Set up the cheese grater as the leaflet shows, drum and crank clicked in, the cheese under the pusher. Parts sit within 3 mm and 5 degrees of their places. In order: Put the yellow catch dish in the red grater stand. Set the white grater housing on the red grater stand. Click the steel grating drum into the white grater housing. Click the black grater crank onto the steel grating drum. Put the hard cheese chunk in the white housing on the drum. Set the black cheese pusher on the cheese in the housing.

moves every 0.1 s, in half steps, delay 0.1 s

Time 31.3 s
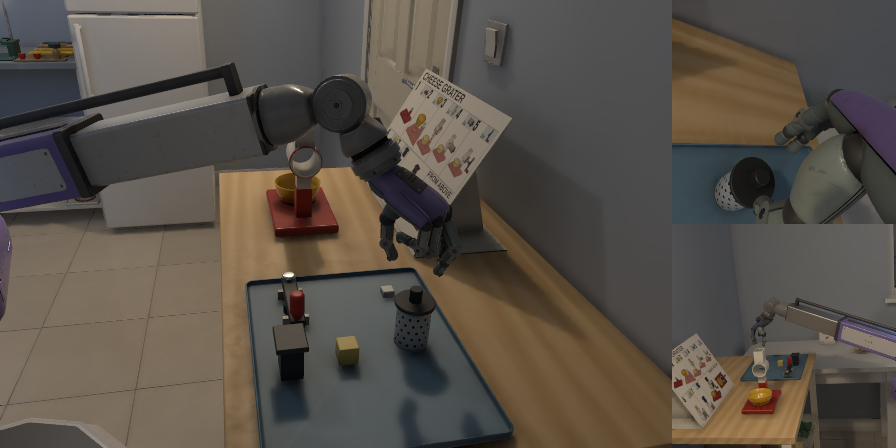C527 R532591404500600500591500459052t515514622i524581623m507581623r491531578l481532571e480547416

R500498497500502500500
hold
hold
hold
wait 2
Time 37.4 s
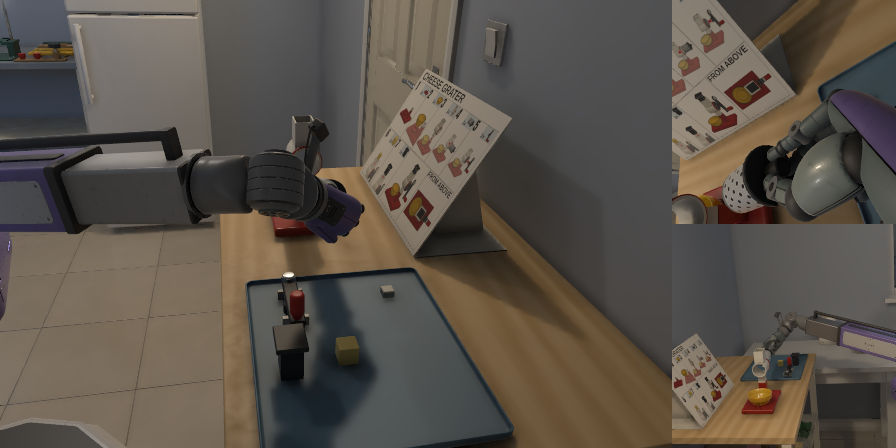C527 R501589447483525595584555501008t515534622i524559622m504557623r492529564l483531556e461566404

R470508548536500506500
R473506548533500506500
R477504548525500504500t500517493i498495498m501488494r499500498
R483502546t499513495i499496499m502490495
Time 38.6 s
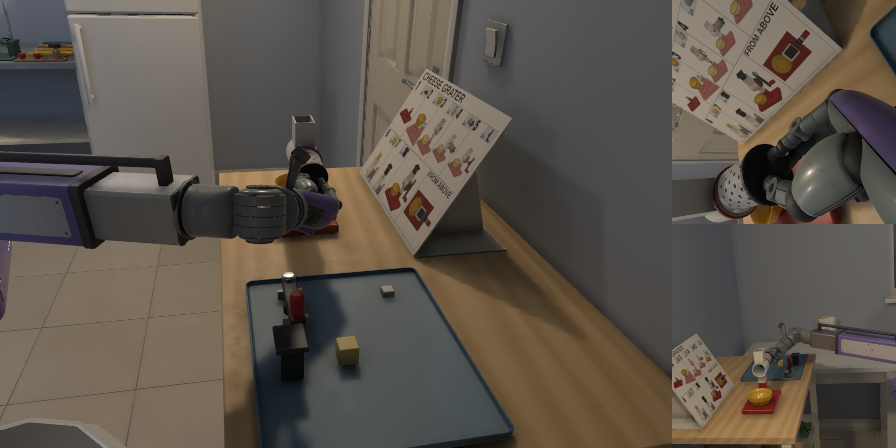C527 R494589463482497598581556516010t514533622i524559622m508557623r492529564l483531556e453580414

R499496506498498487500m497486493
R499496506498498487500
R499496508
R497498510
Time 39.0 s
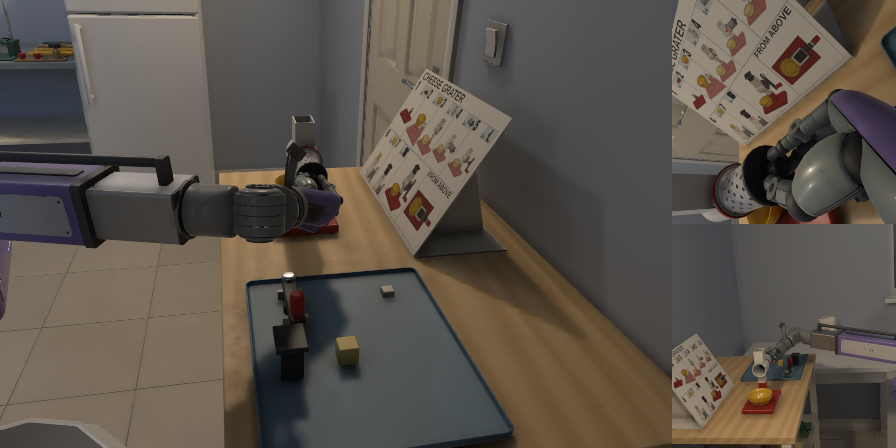C527 R494589464480500598585549517009t514534622i524559622m505557623r492529564l483531556e453580415

R495498511
R495498511
R500498500
hold
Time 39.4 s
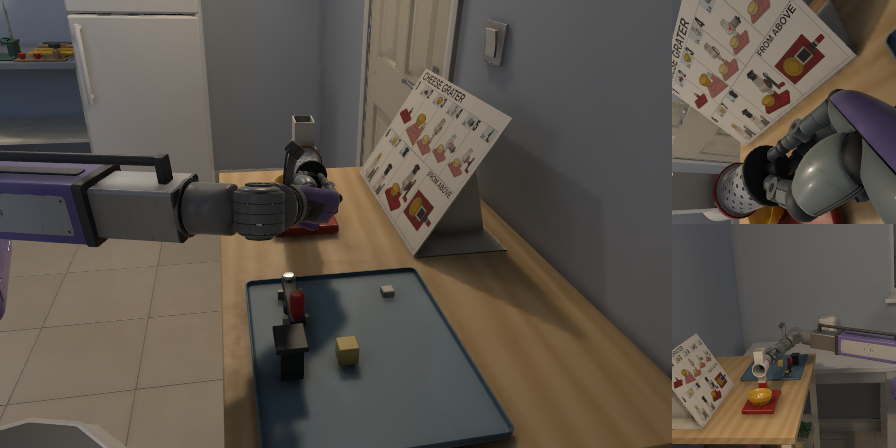C527 R493589466481500598586549517009t514534622i524559622m505557623r492529564l483531556e453580416

hold
R497498500
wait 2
R499498498
R500498490t503521492
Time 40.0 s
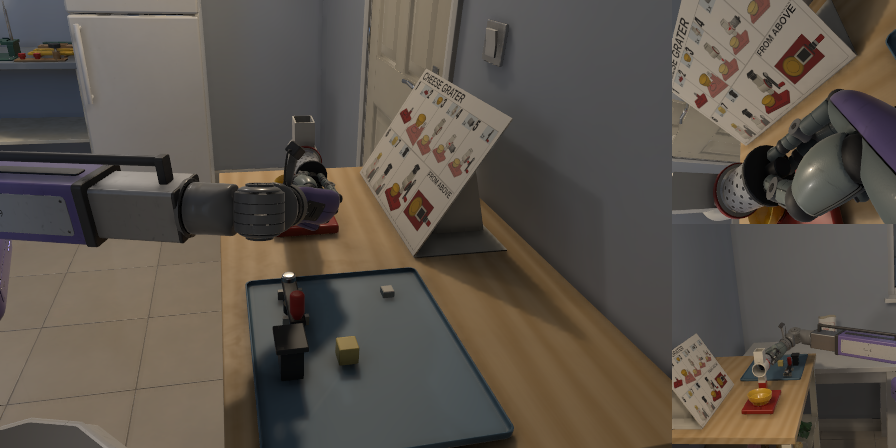C527 R493589466480500598586549517009t514534622i524559622m505557623r492529564l483531556e453580416

R503498480
R503498483
hold
hold
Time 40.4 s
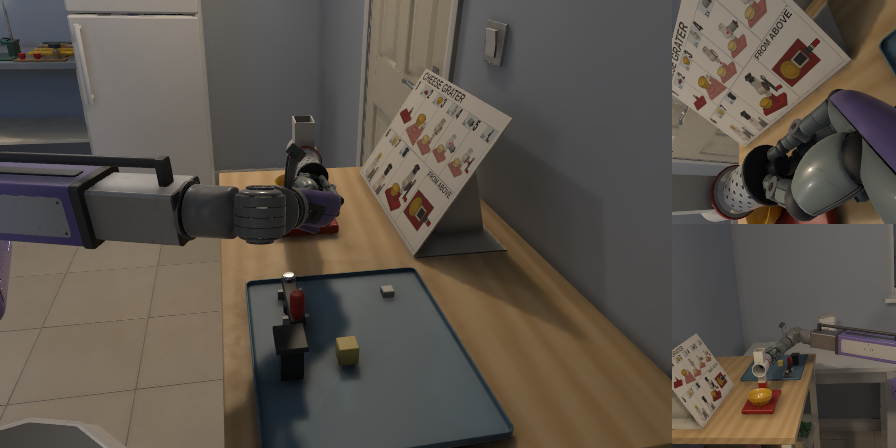C527 R494589463481500598586549517009t515534622i524559622m505557623r492529564l483531556e453580414

hold
R498500501502502499500
R495500503504504499500t501520491i498491497
R493500505506504501500
R493500505506506501500
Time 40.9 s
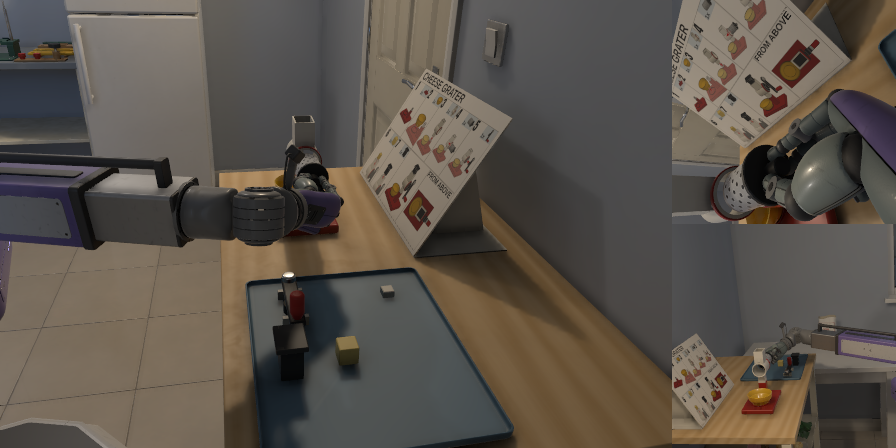C527 R494589463482499598586548516009t515534622i524559622m505557623r492529564l483531556e453581414

R495500506
R495500511503502500500
R496498512
R496498512
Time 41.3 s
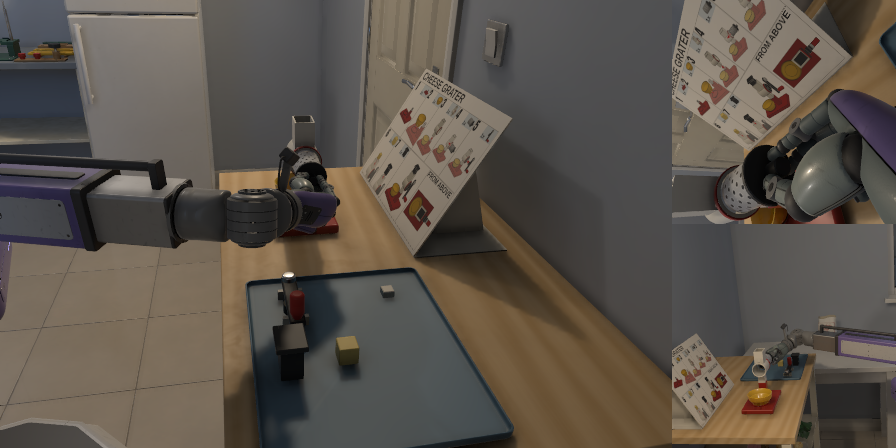C527 R493589465484496599586548515009t515534622i523559622m505557623r492529564l483531556e450582416

R495498511
R495498511
R497498510
hold
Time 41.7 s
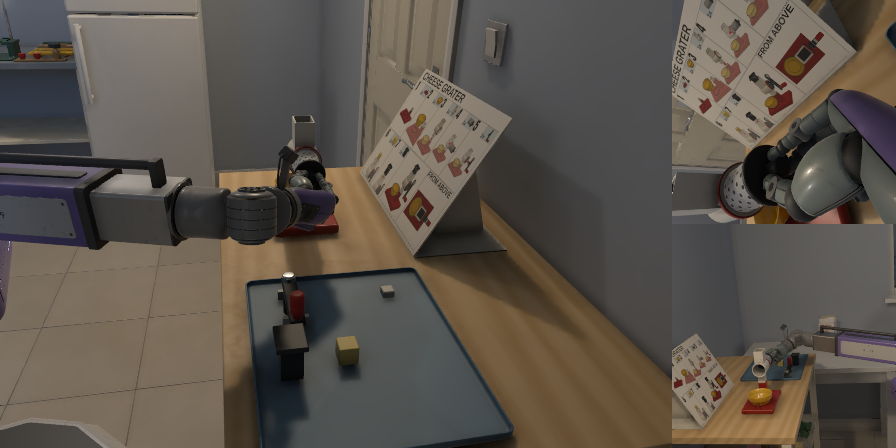C527 R492589467484496599586549516009t515534622i523559622m505557623r492529564l483531556e450582418

hold
hold
R495498521
R491498543
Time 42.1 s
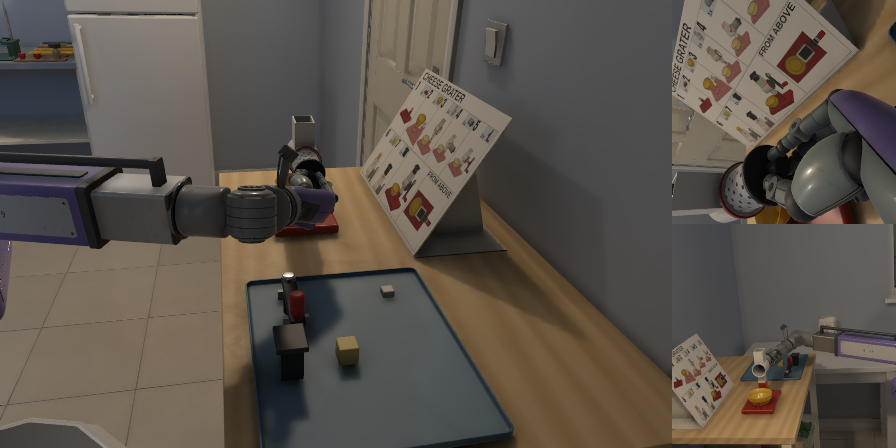C527 R492589468484496599586549516009t515534622i523559622m505557623r492529564l483531556e450582418

R488500555
R488500552
R490500544
R493498532
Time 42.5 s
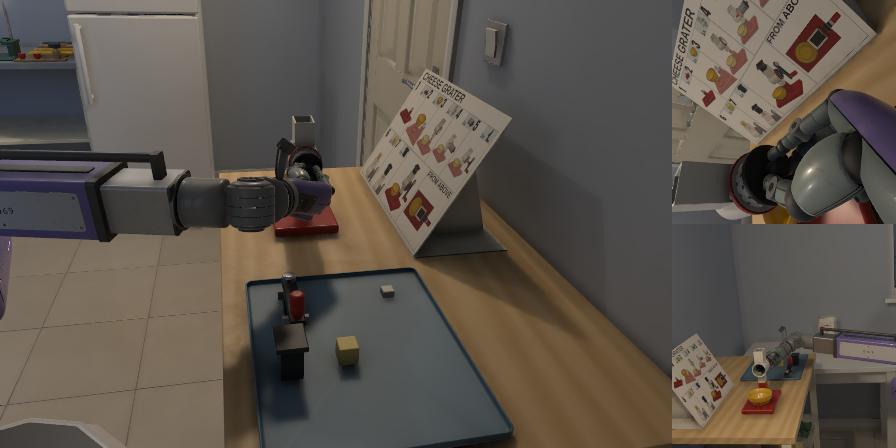C527 R490589477484496599586549516009t515534622i523559622m505557623r492529564l483531556e448582426

R494498519
R496498515
R496498515
R494498516
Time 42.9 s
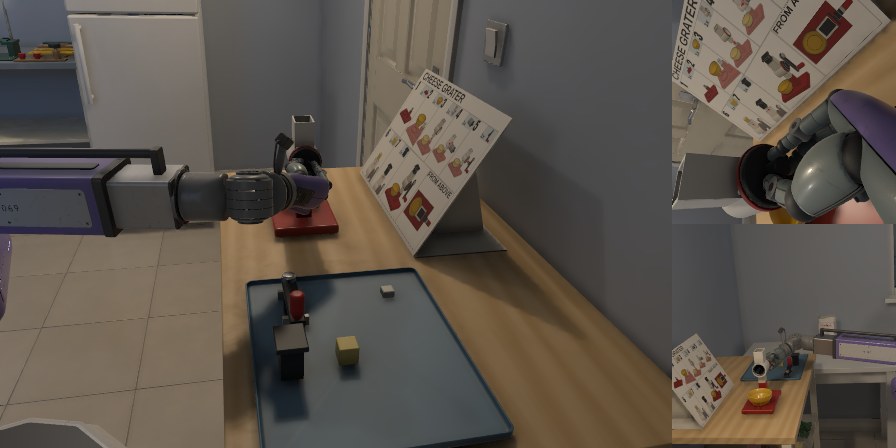C527 R489589482485496599586548515009t515534622i523559622m505556623r492529564l483531556e446582430

R494498516i498491497m501489495
hold
R495500513
Rt499522491m499492497
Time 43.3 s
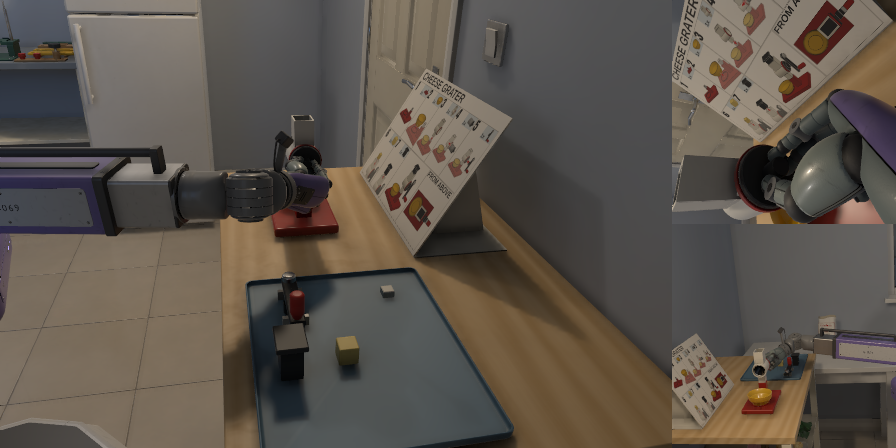C527 R490589483485497599586548515009t516533622i523559622m507555622r492529564l483531556e446582431

hold
R495500511
R495500503
R496502498
R498502494
R500500493
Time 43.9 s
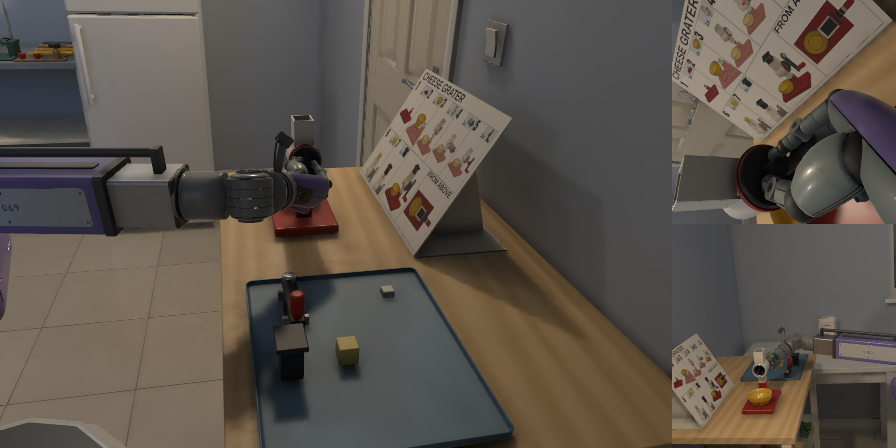C527 R489589482484496599586548515009t516533622i523559622m507556622r492529564l483531556e446582430

hold
R499498496
hold
hold
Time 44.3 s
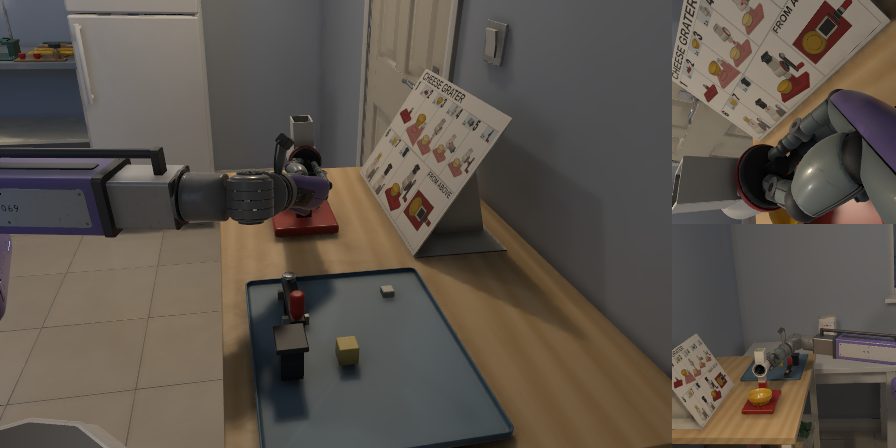C527 R489590482484496599586549516009t515534622i523559622m507557623r492529564l483531556e447582430

Rt500515494i499492498m499492496
R500498497t500505499i500497500m500497499r500500499
R499498496t500499500i500500499m500501500r500500499
R501498492i500501500r499500500
R505498472m500501500r499500500
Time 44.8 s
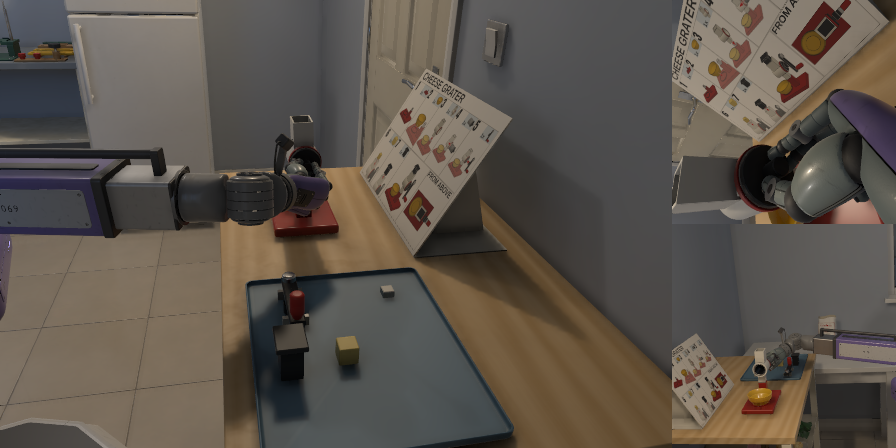C527 R489590481484496599586549516013t515532622i523560622m507558624r492529564l483531556e447583429

R508498453t500500499i500502500r500500499
R510498444t500498499i500503499m500502499r500500499
R508498453t500494500i500509500m500508499r500500503l500499504
R505498472t500491500i500512500m500513499r500501507l500500505
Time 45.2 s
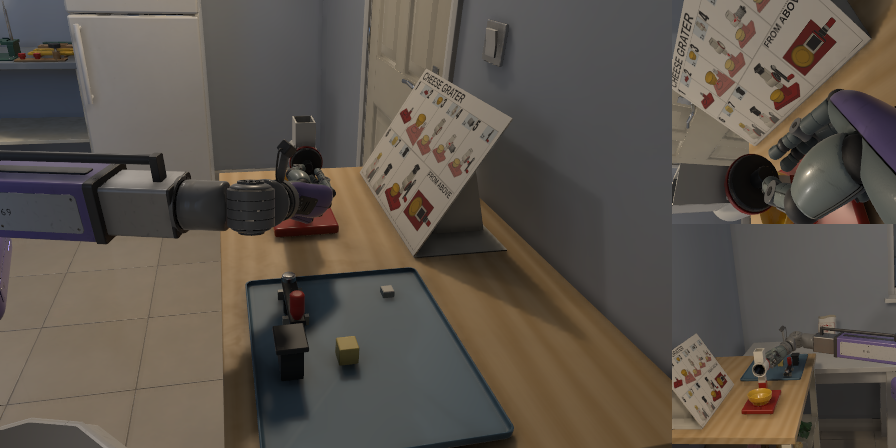C527 R491589473484496599586549515016t515531621i523563622m507560623r492529564l483531556e448582423

Rt500490501i500514501m500514500r500501505l500501509
Rt500491500i500511500m500511500r499503506l500501505
Rt500494500r499502505l500500506
R499500498i501502500l500500505
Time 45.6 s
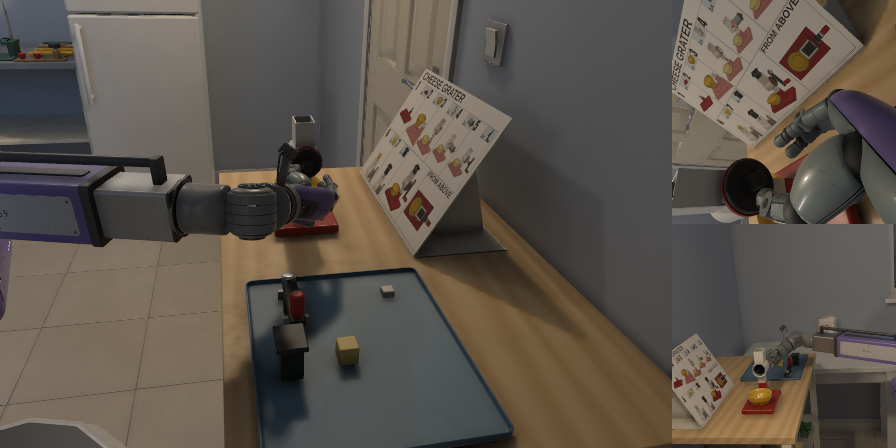C527 R492589470484496599586549516043t515520622i523579623m507576623r492531573l482531564e449582420

Ri501499500r500500502l500500504
Ri500498500r500500502
R499500498i500498500r500500502l500501502
Rl500501502
hold
Rl500501502
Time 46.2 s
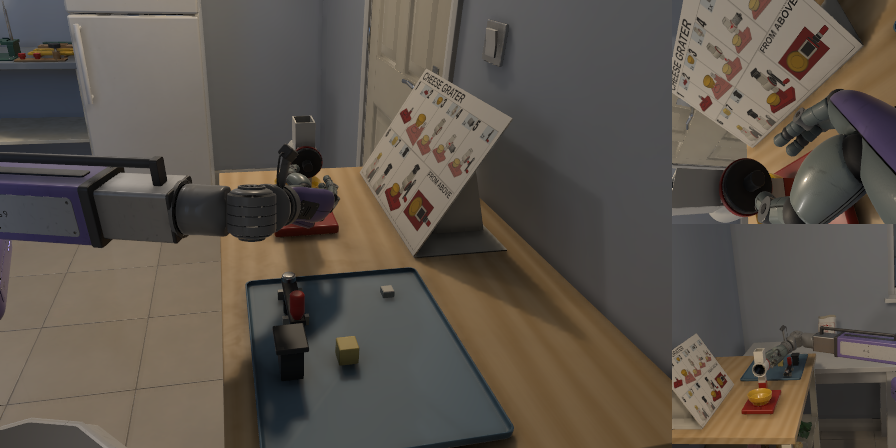C527 R492590470484496599586549516046t515517622i524578623m507578623r491531578l482532570e449583420

Rl500501501
hold
Ri500501500
Rt500494502i499508500m499504501r500501503l500500502
Rt500484502i499517499m499513502r498508523l499504513
Rt500477501i498522497m498522501r495536541l494523531
Rt500480499i498517496m498522499r497564536l491551531
Rr498562516l492557515
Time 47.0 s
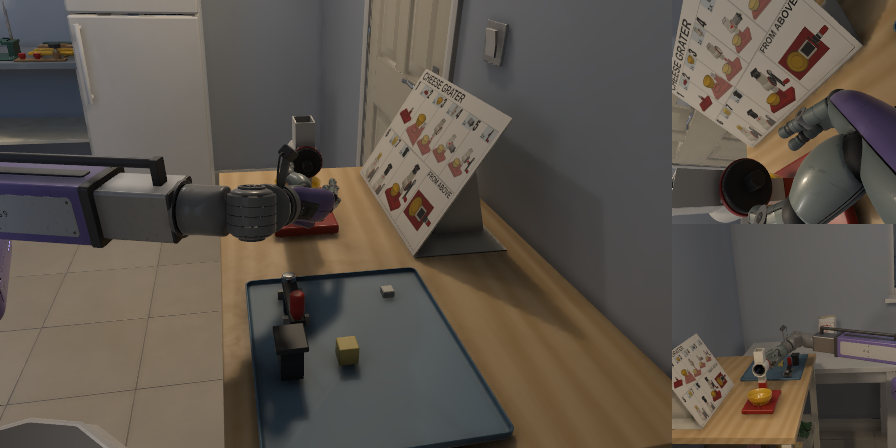C527 R492590470484496599586549516075t515502624i523594622m505591625r489542604l480538587e449583420

Rr500535501l494544498
Rr500516496l500518495
Rr500506498l500510495
R499498496496500498500t500503500i500497501m500497500r500500499l501497502
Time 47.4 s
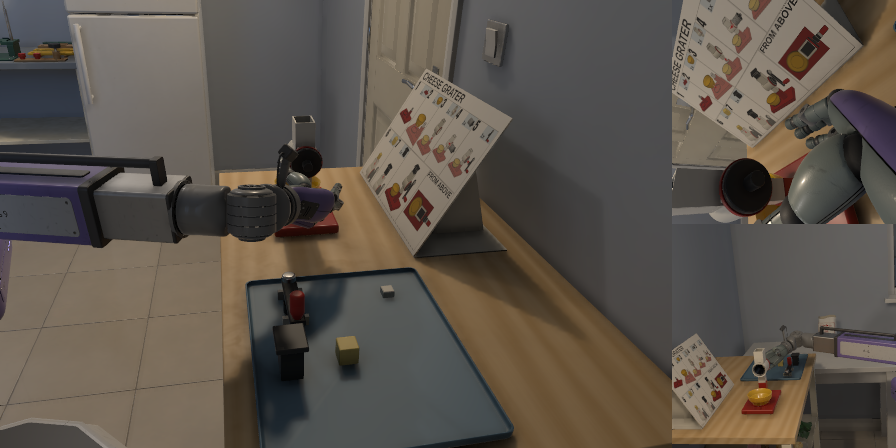C527 R492590470484496599586549516093t515491622i521603619m504605623r487602621l471597601e449583420

R500498486489498495500t500507500i500494502m500493500r500494500l500492503
R499496474480494492500t500509500i500491503m500490500r500490500l500491504
R497496465472492488500t500510500i500490503m500490500r500489500l500492503
R497496461467490484500t500510500i500490502m500490500r500489500
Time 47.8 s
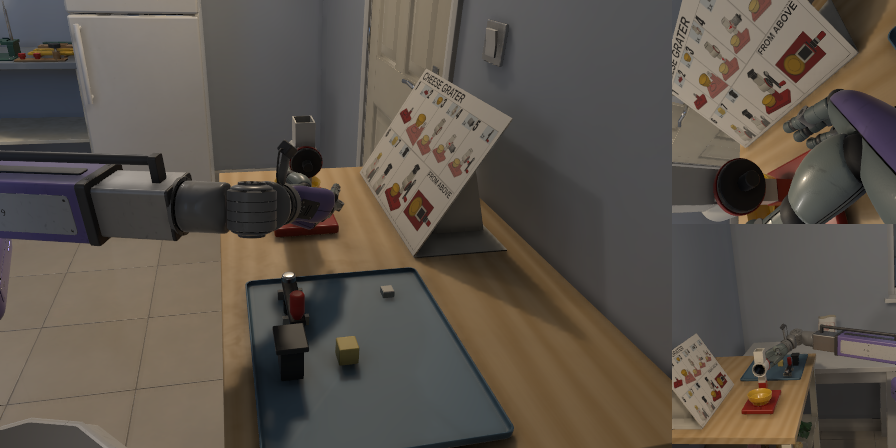C527 R492590467483503598587547514086t515497623i521597621m504598623r487598620l472591603e450580418

R496496459467490484500t500510500i500495501m500490500r500496500l501499500
R496496459467488484500t500505500i500495501m500495500r500496500l501499500
R496498459465488485500t500501500m500497500r500496500
R496498459464490484500t500500499i500497500l500501500
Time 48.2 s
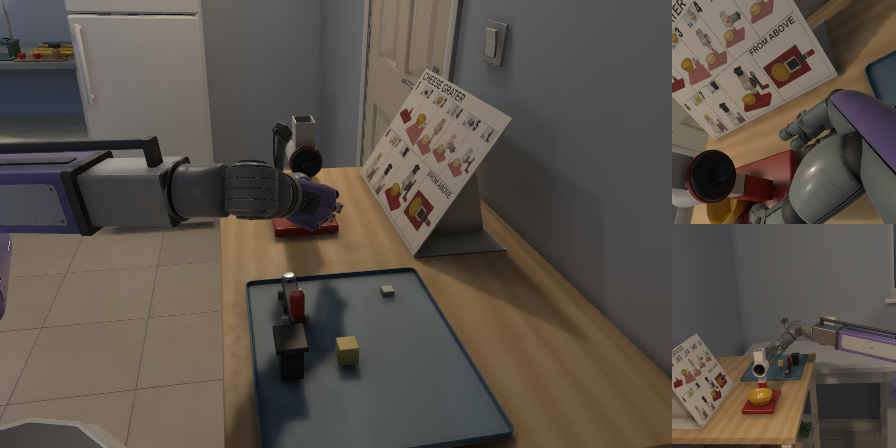C527 R491590459478528593591540510064t515508623i521588623m504586623r487589620l472587605e451572413

R496500459464490484500t500502500
R495500462467490484500t500504500m500498500l500499500
R496502463467490484500t500499500m500499500l500501500
R496504463465490485500t500501500i500499500l500499500
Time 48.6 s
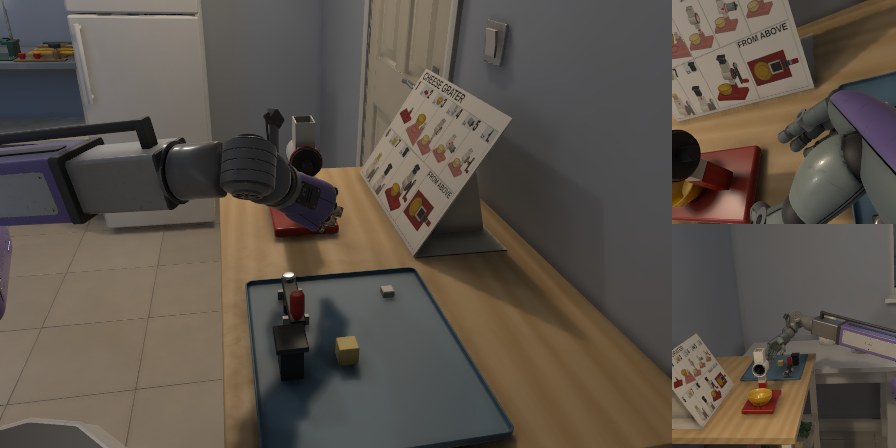C527 R490591451476552582594532508060t515510622i521585623m504585623r487585620l472588605e451564411

R495504465464488484500i500501500
R495506465464488484500t500501500
R495506465467490484500l500498501
R495510465465490485500
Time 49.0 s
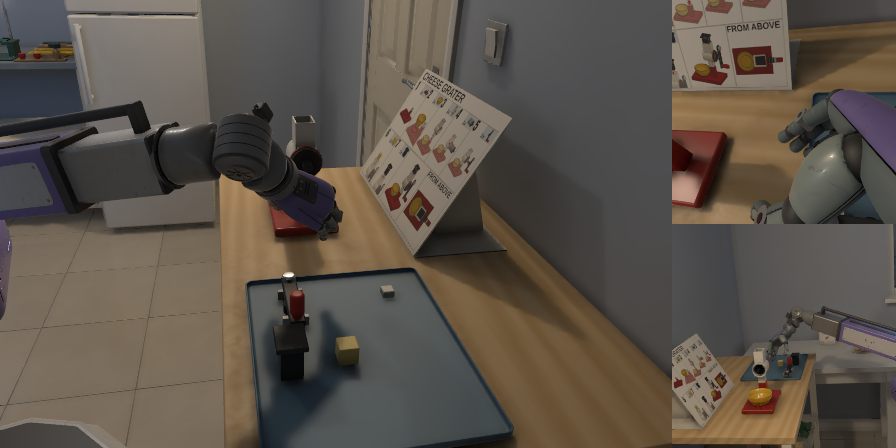C527 R490593443477573565597523508060t515510622i521585623m504585623r487585620l472587605e450559411

R495512465465490485500i500499500l500499500
R494510467465490485500l500501500
R493512466464490484500
R494514467464490484500
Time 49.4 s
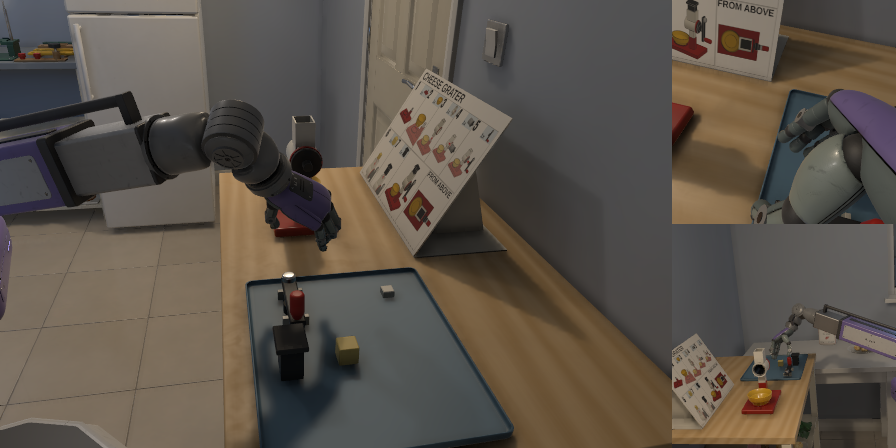C527 R489596435482588544598515510059t515511622i521585623m504585623r487585620l472585605e447556412

R494516467467490484500
R494516467467490484500
R493518466465488485500
R492518469465490485500
